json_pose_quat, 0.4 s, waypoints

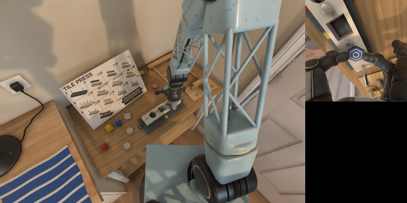R 482 105 861, 6 0 -100, 99 14 5, 30, tips 0 -28 158, 30 95 176, 0 25 160, -30 95 176. Base. Head 1 59. Camera 8 205 1646, 52 1 -85, 2 -100 0
{"arm": {"position": [0.482, 0.105, 0.861], "rotation": [0.022, 0.654, 0.756, 0.017], "gripper": 0.030, "thumb": [0.000, -0.028, 0.158], "index": [0.030, 0.095, 0.176], "middle": [0.000, 0.025, 0.160], "ring": [-0.030, 0.095, 0.176]}, "base": [0.000, 0.000, 0.000], "head": [0.023, 1.024]}

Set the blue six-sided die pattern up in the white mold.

{"arm": {"rotation": [0.022, 0.655, 0.756, 0.018], "gripper": 0.031, "thumb": [0.000, -0.029, 0.158], "middle": [0.000, 0.026, 0.160]}}
